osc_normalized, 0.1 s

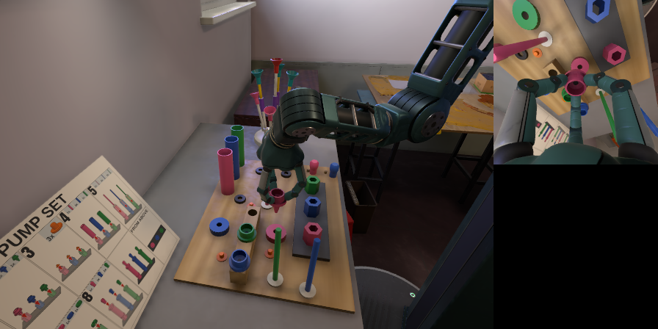R 371 247 141, 1 0 -100, -74 67 -1, 30, tips 0 -24 152, 20 12 152, -20 12 152. Base. Camera 177 685 549, 44 -70 -56, -85 -52 -2

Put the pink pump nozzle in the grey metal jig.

[-0.139, -0.014, 0.001, 0.001, -0.003, 0.084, 0.80, 0.000, 0.000, 0.000, 0.000, 0.000, 0.000, 0.000, 0.000, 0.000, 0.000, 0.000, 0.000]
